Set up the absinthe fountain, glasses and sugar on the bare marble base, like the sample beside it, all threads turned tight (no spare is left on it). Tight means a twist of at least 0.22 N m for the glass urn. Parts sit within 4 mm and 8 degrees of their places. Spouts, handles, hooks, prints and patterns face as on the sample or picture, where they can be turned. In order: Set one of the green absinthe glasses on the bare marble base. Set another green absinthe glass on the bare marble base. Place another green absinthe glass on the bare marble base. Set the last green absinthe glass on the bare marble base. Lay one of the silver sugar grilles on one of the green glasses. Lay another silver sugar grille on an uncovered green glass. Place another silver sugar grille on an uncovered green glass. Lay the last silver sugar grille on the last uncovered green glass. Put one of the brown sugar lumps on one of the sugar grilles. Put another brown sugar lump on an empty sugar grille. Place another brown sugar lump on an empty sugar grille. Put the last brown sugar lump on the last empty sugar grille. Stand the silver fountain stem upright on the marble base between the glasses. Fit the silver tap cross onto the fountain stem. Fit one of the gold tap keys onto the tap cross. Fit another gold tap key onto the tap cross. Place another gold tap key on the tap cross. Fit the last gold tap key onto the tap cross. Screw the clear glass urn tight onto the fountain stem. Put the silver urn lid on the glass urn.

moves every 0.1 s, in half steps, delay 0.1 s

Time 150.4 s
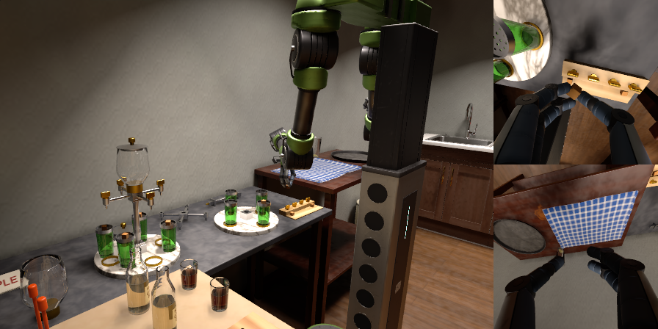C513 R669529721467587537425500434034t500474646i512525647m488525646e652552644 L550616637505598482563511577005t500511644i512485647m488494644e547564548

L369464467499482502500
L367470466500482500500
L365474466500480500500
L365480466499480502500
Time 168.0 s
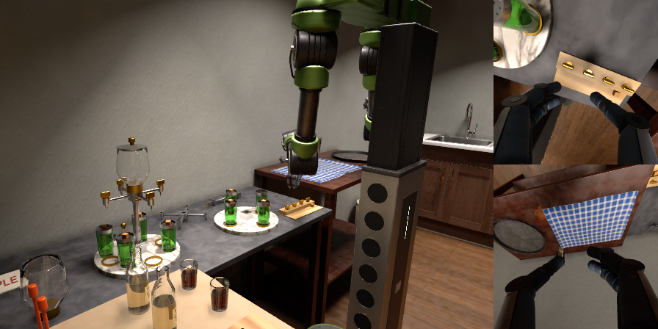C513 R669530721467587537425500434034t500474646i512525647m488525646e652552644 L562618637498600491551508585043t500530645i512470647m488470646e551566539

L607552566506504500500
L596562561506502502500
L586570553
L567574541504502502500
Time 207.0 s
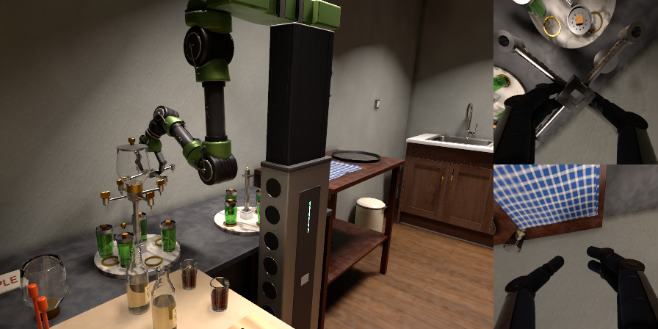C513 R590529729467587538425500434034t500474646i512525647m488525646e573552652 L407590576500600500401500515034t500526645i512473646m488477646e478569516

B489491500
B481484500
B474477500
B467471500
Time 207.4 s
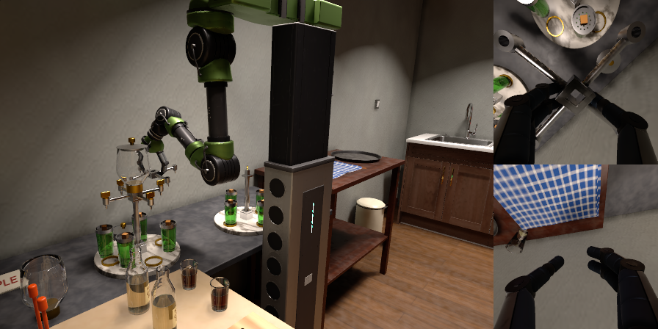C513 R594529728468587538425500434034t500474646i512525647m488525646e578552652 L410590576501600500401501515034t500527645i512473646m488477646e484569516

B461466500
B456463500
B452459500
B449457500
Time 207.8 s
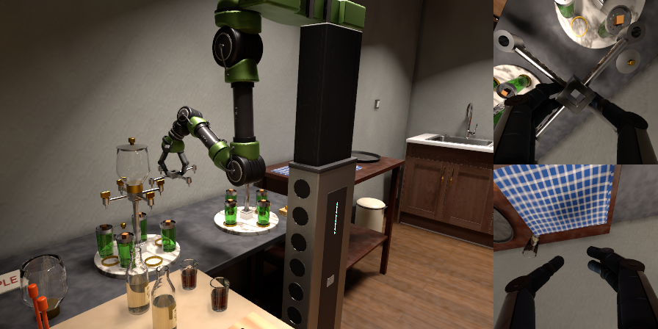C513 R616529727467587538425500434034t500474646i512525647m488525646e599552651 L433590574500600500401500515034t500527645i512473646m488477646e505569514

B447455500
B446454500
B447454500
B448456500
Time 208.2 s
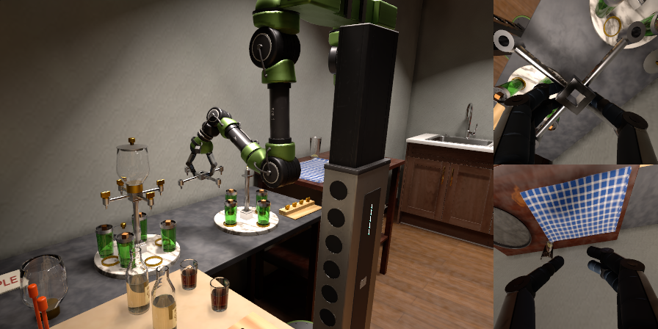C513 R645529725467587538425500434034t500474646i512525647m488525646e628552649 L462590573500600500401500515034t500527645i512473646m488477646e533569513

B451458500
B455461500
B460466500
B466471500
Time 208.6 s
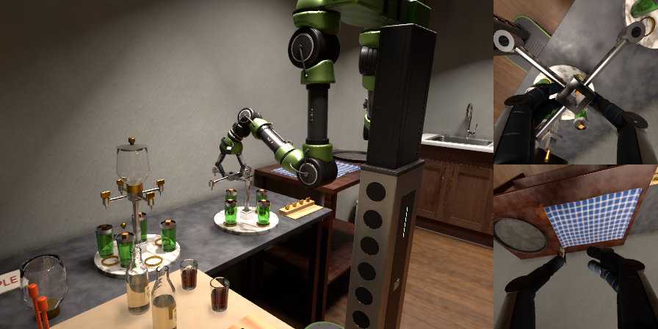C513 R673530724467587538425500434034t500474646i512525647m488525646e655552647 L490589571500600500401500515034t500526645i512473646m488477646e561569511

B472476500
B479482500
B487489500
hold
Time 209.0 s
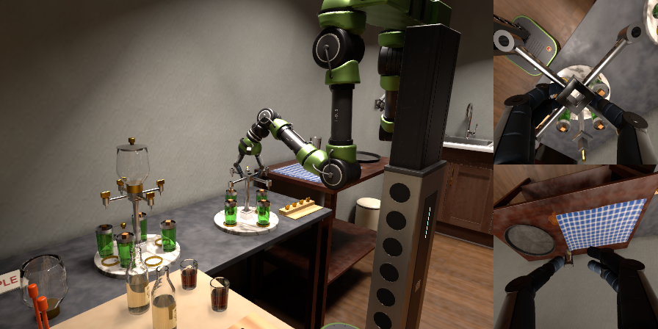C513 R688529723467587538425500434034t500474646i512525647m488525646e671552646 L505589570500600500401500515034t500526645i512473646m488477646e577569510

hold
hold
L496492505 B500500500
L502480512
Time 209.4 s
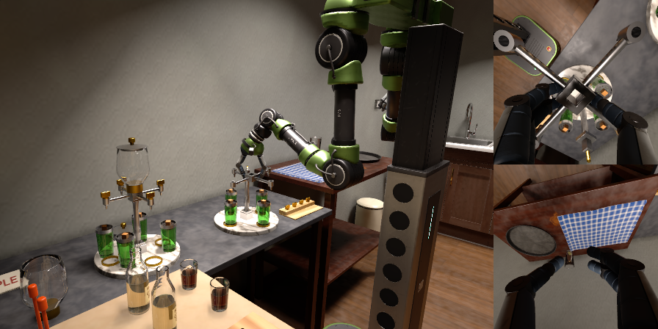C513 R690529723467587538425500434034t500474646i512525647m488525646e673552646 L506590570500600500401500515034t500527645i512473646m488477646e579569510

L503466529
L498458551
L489458580
L482462601500498500500
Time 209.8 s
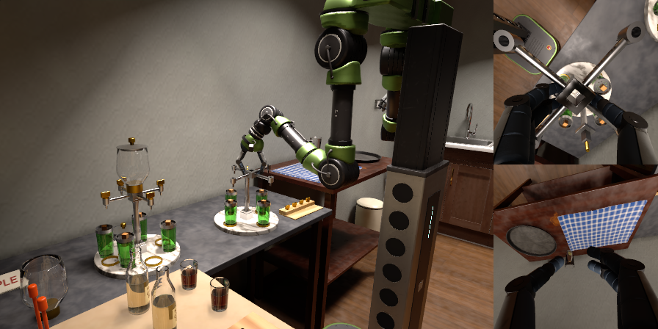C513 R691529723467587538425500434034t500474646i512525647m488525646e673552646 L507586574500600500401500515034t500526645i512473646m488477646e575569514

L479472614
L481482620
L486494611
L489504595503498499500
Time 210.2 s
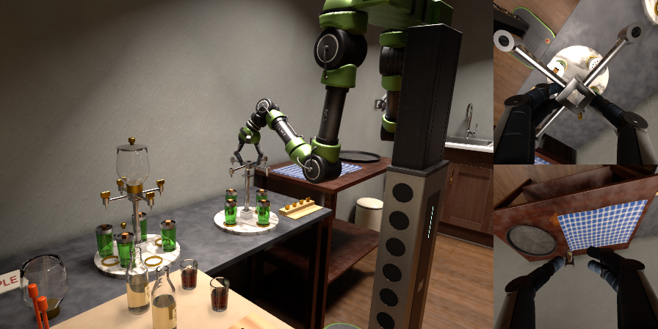C513 R690529723467587537425500434034t500474646i512525647m488525646e673552646 L504581591500600499401500514034t500527645i512473646m488477646e564568528

L493510569
L493512543
L495508522
hold
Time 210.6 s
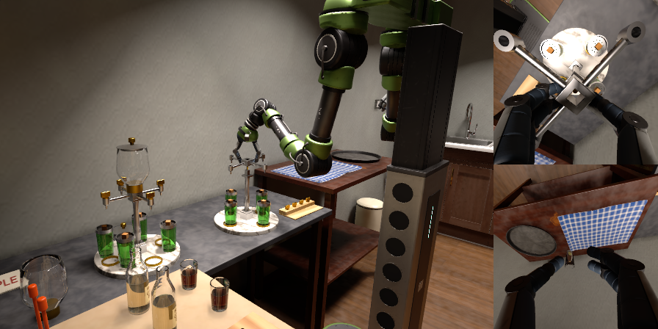C513 R691530723467587538425500434034t500474646i512525647m488525646e673552646 L502582604501600500401501513034t500526645i512473646m488477646e559567537

hold
L501498498
hold
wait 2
L500498496499500502500
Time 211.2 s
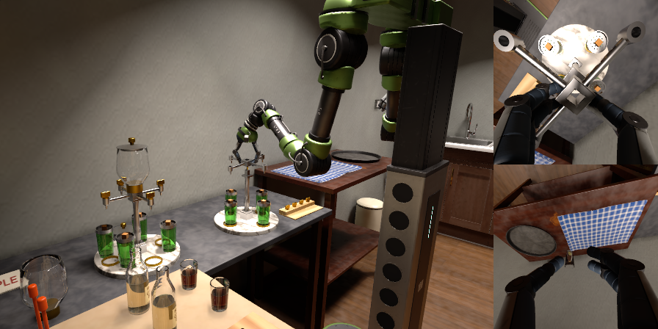C513 R691530723467587538425500434034t500474646i512525647m488525646e673552646 L502583606501600500401501513034t500526645i512473646m488477646e559566538

L502500496494500504500
L504502495487500505500
L506504496482500506500
L506504496482500508500i500516495m500510497
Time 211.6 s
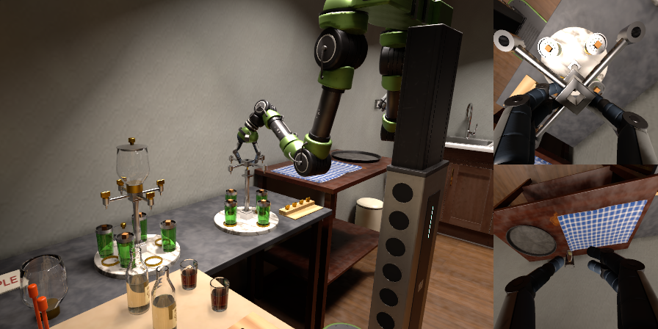C513 R690529723467587538425500434034t500474646i512525647m488525646e673552646 L502584606499600496401499513034t500526645i512473646m488477646e559566538

L503506497487500505500
L502510496
L502512496
L502514496
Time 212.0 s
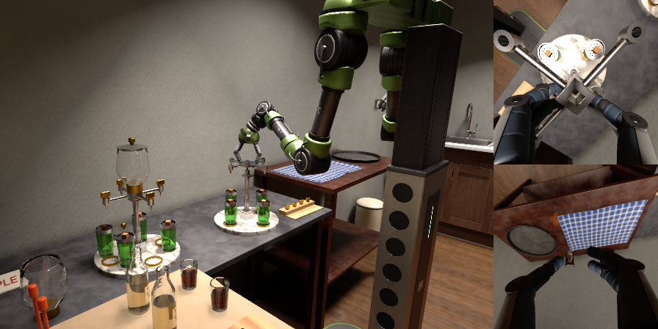C513 R691530723467587537425500434034t500474646i512525647m488525646e673552646 L503585606496599489401497513034t500527645i512473646m488477646e559566540

L502514496
L501514498
L499512497
L499512497
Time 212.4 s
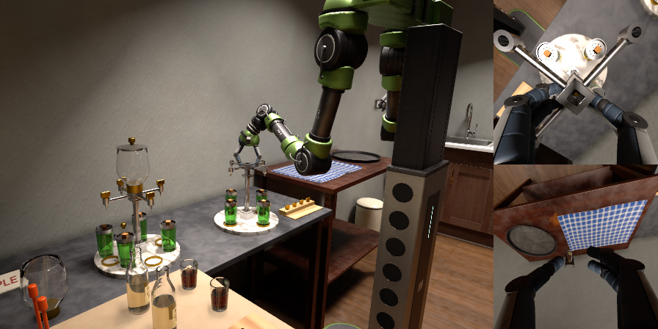C513 R690529723467587538425500434034t500474646i512525647m488525646e673552646 L503588606496599489401497513034t500527645i512473646m488477646e560566539

L500512496
L502514496
L502514496
L501514498
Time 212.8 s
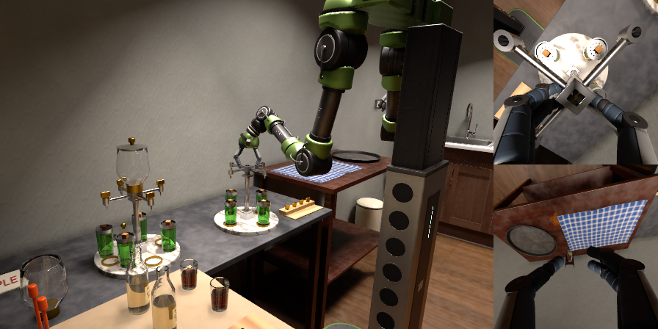C513 R690530723467587537425500434034t500474646i512525647m488525646e673552646 L503590606496599489401497513034t500527645i512473646m488477646e560566538

L501514498
L501514498
L499512497
L500512496
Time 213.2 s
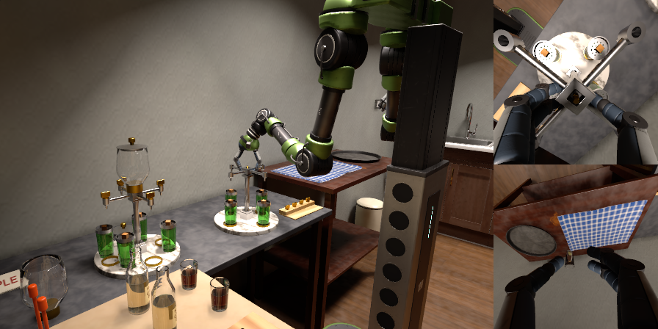C513 R690530723467587538425500434034t500474646i512525647m488525646e673552646 L503593606496599489401497513034t500527645i512473646m488477646e561567537

hold
hold
L501500498
hold
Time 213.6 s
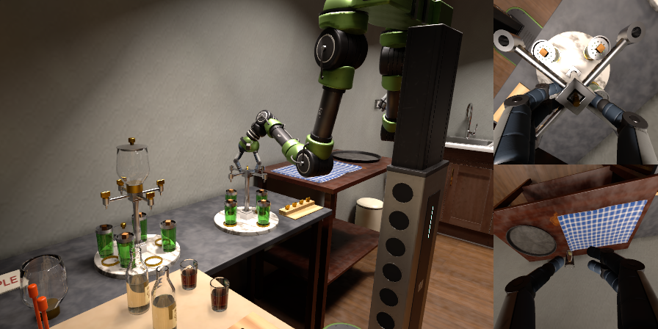C513 R691529723467587538425500434034t500474646i512525647m488525646e673552646 L503594606496599489401497513034t500526645i512473646m488477646e561567537

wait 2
R492504492500498500500 Lt500492498i500508498m500505499
R483510484498494499500 L500498496t500501500i500501500m500501500
R464524472496488498500 L500496496t500502500i500499500m500499500
R443538459495480496500 L500494496t500502500i500497500m500497500
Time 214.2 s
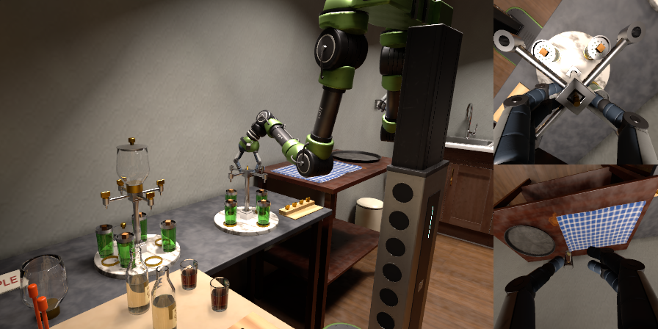C513 R689531722467587537426500433034t500474646i512525647m488525646e673552646 L503594606496599489401497513036t500528645i512472646m488477646e561567537

R423552446493474495500 L499490497t500503500i500496500m500496500
R409562438492468492500 L499482497t500506500i500494500m500491500
R400568433492466492500 L500466496t500507500i500494500m500490500
R397572429492464492500 L499450491500498500500t500504501
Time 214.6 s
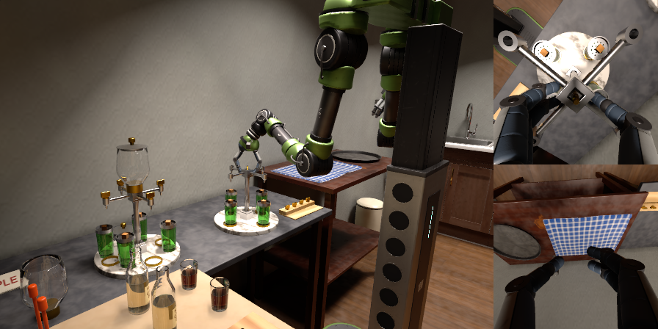C513 R679538715465589530434499425034t500474646i512525647m488525646e666558639 L503593606496599489401497513044t500532645i512468646m488472647e561567537

R395574428492464492500 L497436475500496500500i500499500m500497500
R395574428492464492500 L494430456503494499500i500501500
R395574428492464492500 L489438426504490500500m500501500
R395572428492464492500 L486458399505484498500
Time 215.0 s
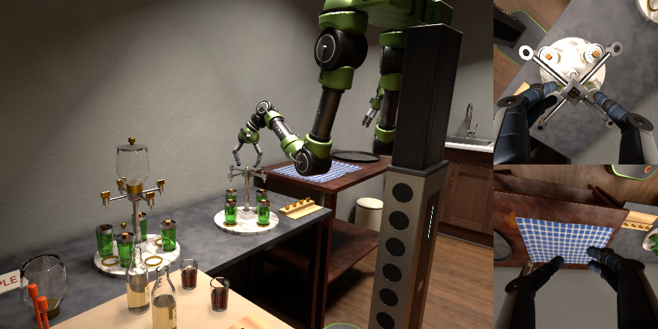C513 R660551703465592518452499412034t500474646i512525647m488525646e657565626 L502583602496599490401497511053t500536646i512465646m488465647e560566538

R396572427493464491500 L482486376505480498500
R395572428495464491500 L479512363505478498500
R395574428496464490500 L478536359505478498500
R395574428495464491500 L479552362507480499500
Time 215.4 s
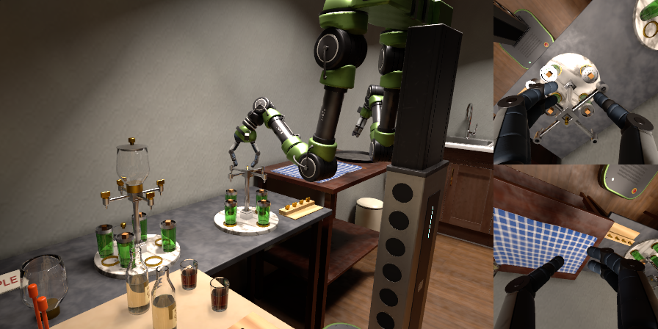C513 R643563692467594507470497405034t500474646i512525647m488525646e650568610 L499581583498600493400498501053t500536646i512466646m488466647e563568529

R395574428496464490500 L482564367507480499500
R395576428496464490500 L482572371507480499500
R396576431498464490500 L483582378504480500500
R396576431498464490500 L486588388504482500500
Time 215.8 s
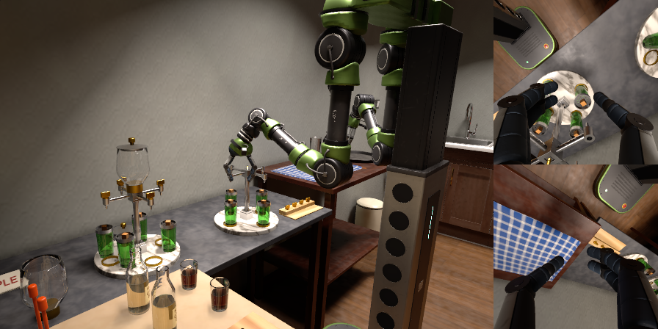C513 R628574682472596500487496401034t500474646i512525647m488525646e648569594 L496590565500600496400500491053t500536646i512466646m488466647e573569516

R396576431498464490500 L490588405504486502500
R395576428498464490500 L492582425504488502500
R397576429499464491500 L495564448
R397576429500464489500 L498546469
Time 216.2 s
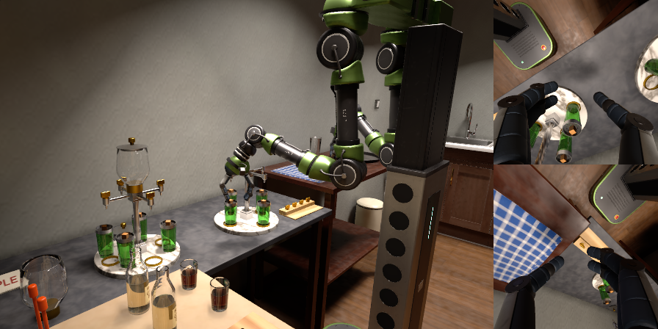C513 R612586671479597494507495400034t500474646i512525647m488525646e653568585 L494604549501600499402500482053t500536646i512466646m488466647e584568511

R396576431502464490500 L500526485
R396578431502464490500 L500512494
R396578431501464492500
R397578429501464492500
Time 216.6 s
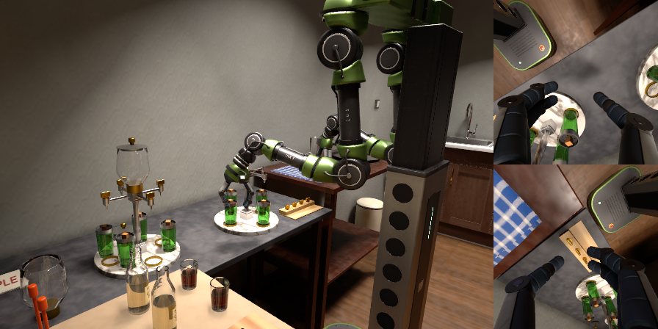C513 R593600659488599490529494404034t500474646i512525647m488525646e659568584 L493610545500600499402500480053t500536646i512466646m488466647e586568510

R395576428501464492500
R395578428502466490500
R396578431502466490500
R398578432504466491500
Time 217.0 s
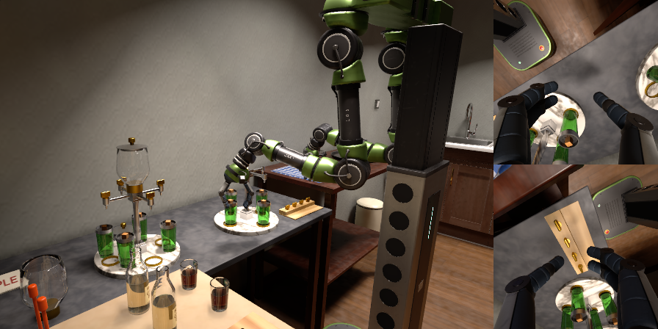C513 R576613648496599490546493412034t500474646i512525647m488525646e659568590 L493610545500600499402500480053t500536646i512466646m488466647e586568510

R400578433503466493500
R404576434505466493500
R416572441503470493500
R429562451504476495500
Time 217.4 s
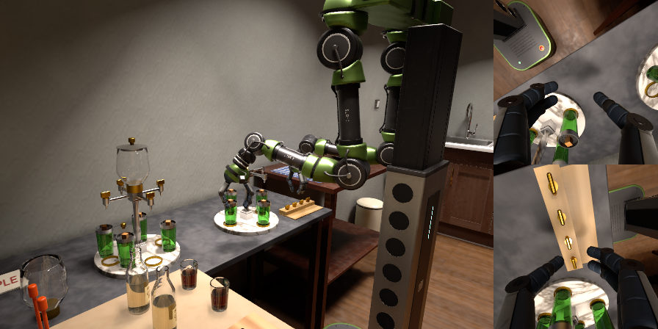C513 R560626637503600492562492422034t500474646i512525647m488525646e651569596 L493610545500600499402500480053t500536646i512466646m488466647e586568510

R450548464502482496500
R469532476501488498500
R484518487
hold
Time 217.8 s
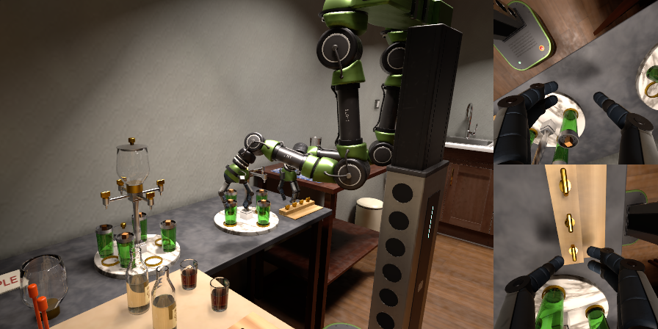C513 R552633632506600493569491428034t500474646i512525647m488525646e644569599 L493610545500600499402500480053t500536646i512466646m488466647e587568510

hold
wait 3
R502498501
R503500503 L504498502
hold
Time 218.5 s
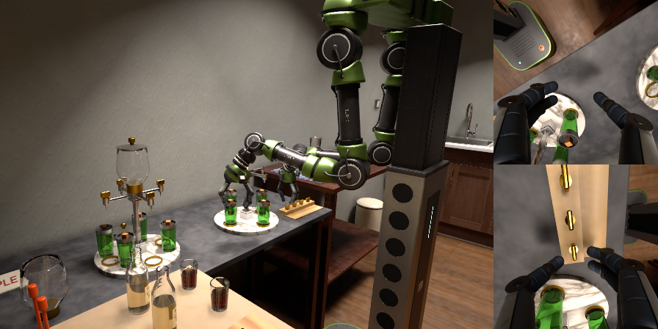C513 R552634631506600493569491429034t500474646i512525647m488525646e643569599 L493610545500600499402500480053t500536646i512466646m488466647e587568510

R504500502
L503498499
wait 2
R503506499t500505500i500494500m500496500
R501516498502498501500
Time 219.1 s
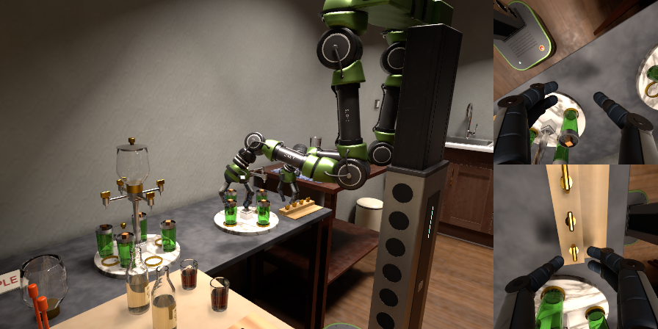C513 R552635632506600493569491429034t500474646i512525647m488525646e643569599 L493610545500600499402500480053t500536646i512466646m488466647e587568510

R502528496t500505500i500494500m500496500
R502534496t500505500i500494500m500496500
R501534498t500505500i500494500m500496500
R501528498t500505500i500494500m500496500
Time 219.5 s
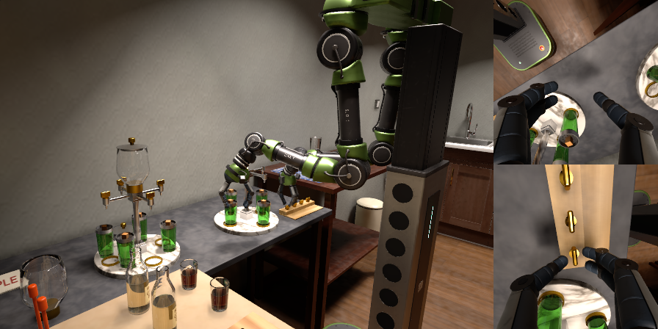C513 R552638631506600494570492429023t500480646i512518647m488521646e643569599 L493610545500600499402500480053t500536646i512466646m488466647e587568510

Rt500505500i500494500m500496500
Rt500505500i500494499m500496500
Rt500505500i500494499m500496500
Rt500505500i500494500m500496500
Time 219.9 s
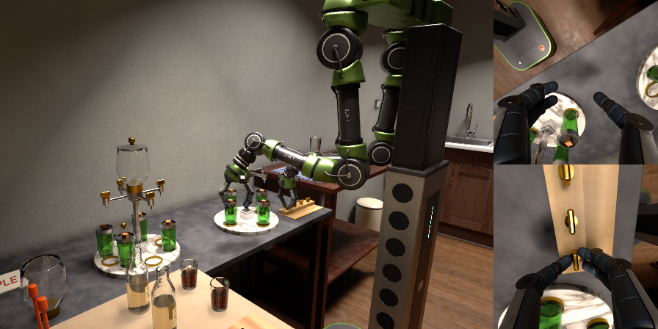C513 R552642631506600494570492429009t500487646i512510647m488516646e642569599 L493610545500600499402500480053t500536646i512466646m488466647e587568510

Rt500501500i500499500m500496500
Rt500499500i500501500m500495500
Rt500505498i500496498m500498499
Rt500510496i500492497m500497498
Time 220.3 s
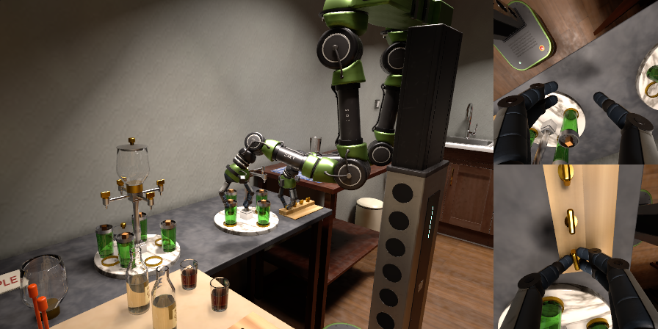C513 R552642631506600494570492429007t500487646i512510647m488512647e642569599 L493610545500600499402500480053t500536646i512466646m488466647e587568510

R503494499t500513495i500489496m500495498
R503486499i500490496m500494497
R501468498
R501450498m500493497
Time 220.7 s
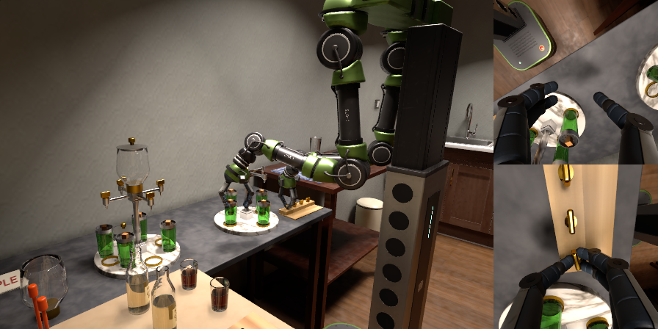C513 R552641631506600494570492429004t500490645i512509647m488512646e643569599 L493610545500600499402500480053t500536646i512466646m488466647e587568510

R499428497
R495412496
R492396492
R485384489
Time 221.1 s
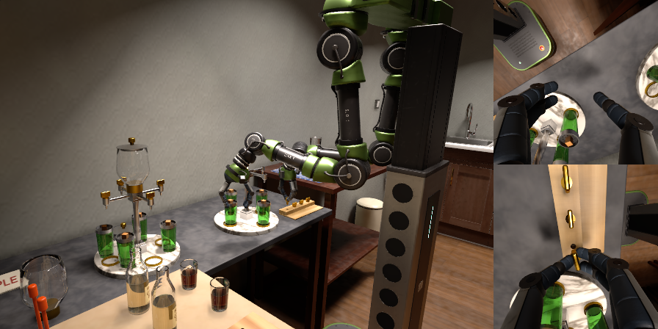C513 R551630631506600494570492429004t500490645i512509647m488512646e644569599 L493610545500600499402500480053t500536646i512466646m488466647e587568510

R476376484
R469372476
R458374470
R449376461
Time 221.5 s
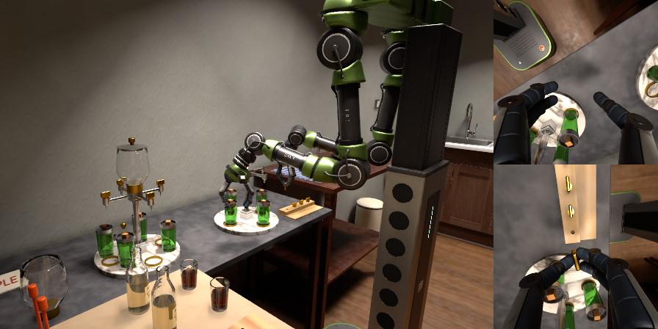C513 R547610628506600494570492429004t500490645i512509647m488512646e640569599 L493610545500600499402500480053t500536646i512466646m488466647e587568510

R439384455
R430390449500498500500
R420400443
R413410438
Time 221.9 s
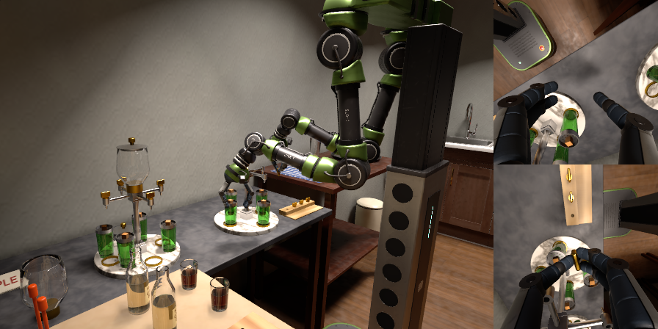C513 R538594622506600495570492429004t500490645i512509647m488512646e628567601 L493610545500600499402500480053t500536646i512466646m488466647e587568510

R407420433498498499500
R402430429
R396442427
R393452423500498500500
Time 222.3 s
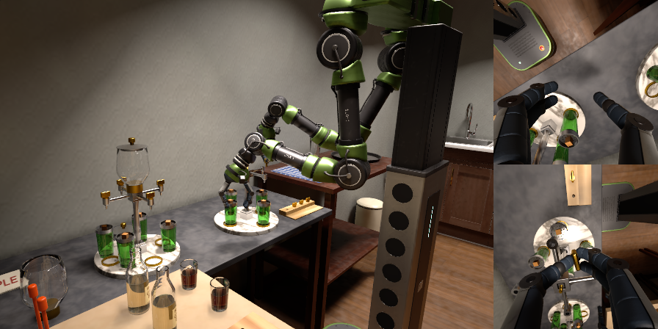C513 R521580611506600494571491430004t500490645i512509647m488512646e610561599 L493610545500600499402500480053t500536646i512466646m488466647e587568510

R391464422
R390474422
R390490422499498502500
R395506424t500510496i500489495
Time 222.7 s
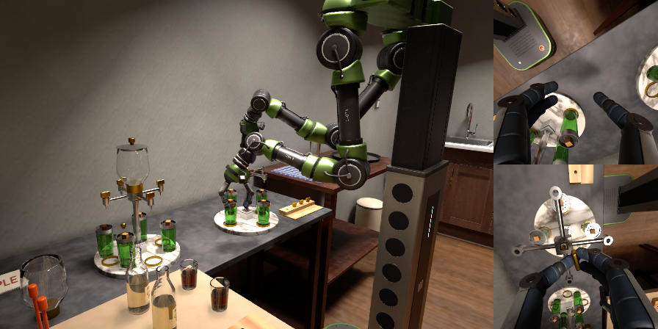C513 R503574599507600495572491431003t500490645i512509647m488512646e594552595 L493610545500600499402500480053t500536646i512466646m488466647e587568510

R408520434499498502500
R425530445
R448530463
R471526477
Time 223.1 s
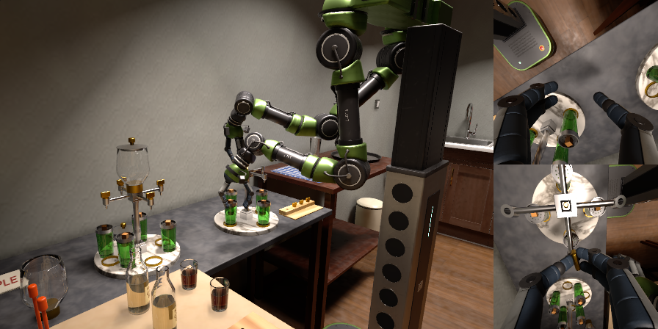C513 R488577588507600494572491431004t500490645i512508647m488512646e582542590 L493610545500600499402500480053t500536646i512466646m488466647e587568510

R487516490
hold
hold
hold
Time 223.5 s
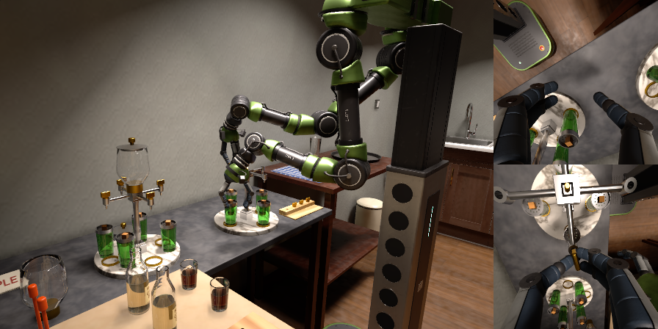C513 R485580586507600494572491431004t500490645i512508647m488512646e579539588 L493610545500600499402500480053t500536646i512466646m488466647e587568510

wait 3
R504498500
hold
hold
R504498500500504500500
R504498500500508500500
R504496500501518498500
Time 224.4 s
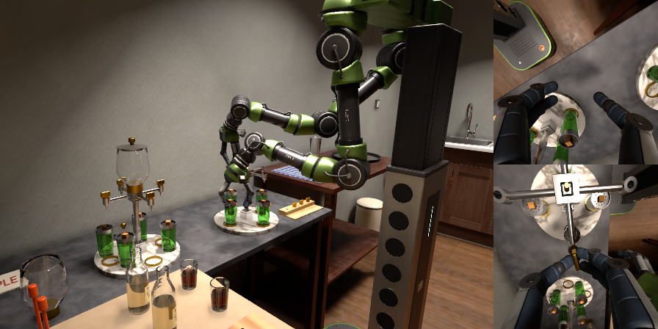C513 R485581586507600494572491431004t500490645i512508647m488512646e579539588 L493610545500600499402500480053t500536646i512466646m488466647e587568510

R504496500501524498500
R502496501503524499500
R502498501502518501500
R502498501502512501500
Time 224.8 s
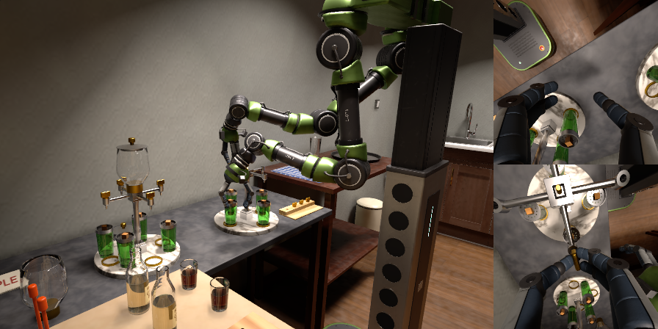C513 R486580586507600494563491423004t500490645i512508647m488512646e578537588 L493610545500600499402500480053t500536646i512466646m488466647e587568510

R504498500500506500500
hold
hold
hold
hold
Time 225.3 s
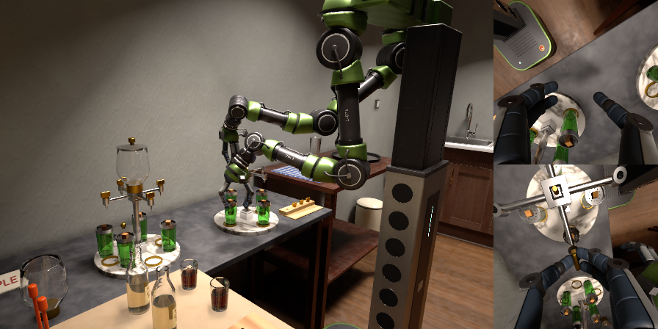C513 R486580586507600494560491421004t500490645i512508647m488512646e577537587 L493610545500600499402500480053t500536646i512466646m488466647e587568510

R502500501
R502502501501500498500
R500504500
R500506500
R500508500
R502510501
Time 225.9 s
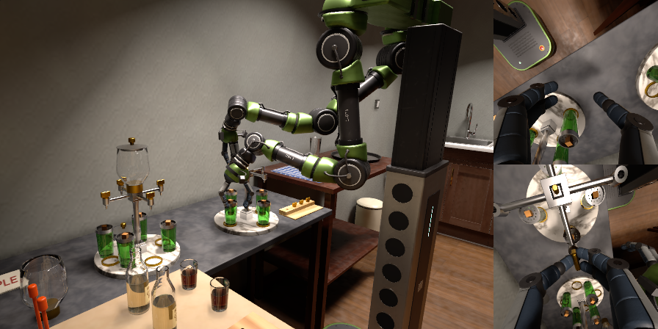C513 R485581586507600494560491421004t500490645i512508647m488512646e577536587 L493610545500600499402500480053t500536646i512466646m488466647e587568510

R502512501
R504512500
R504512500
R504514500
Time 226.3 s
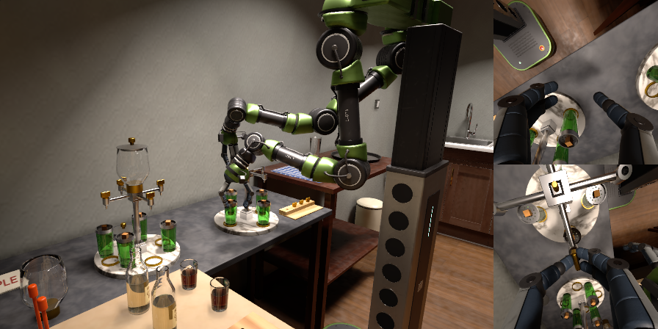C513 R485583586507600494560491421004t500490645i512508647m488512646e577536587 L493610545500600499402500480053t500536646i512466646m488466647e587568510

R503514499
R503514499
R503510499
hold
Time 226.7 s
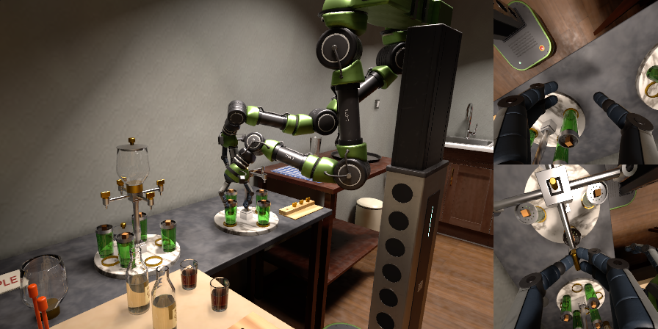C513 R485586586508600494560491421003t500490645i512508647m488512646e577536587 L493610545500600499402500480053t500536646i512466646m488466647e587568510

hold
hold
R504498502t500509496m500494498 Lt500501500i500499500m500499500
Rt500504498i500495498m500497499 Lt500509500i500491500m500491500
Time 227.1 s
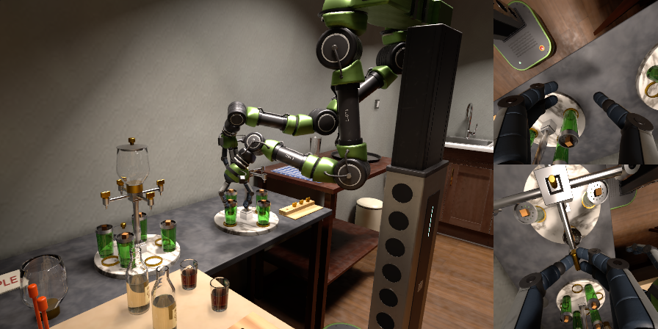C513 R485587586507600494560491421004t500490645i512508647m488512646e577536587 L493610545500600499402500480053t500536646i512466646m488466647e587568510

R504494502t500499500i500501500m500501500 Lt500517500i500482500m500482500
R504490500t500499500i500502500m500502500 Lt500524500i500476500m500476500
R504482500t500498500i500503500m500503500 Lt500525500i500476500m500476500
R511470505t500497500i500503500m500504500 Lt500517499i500483499m500483499
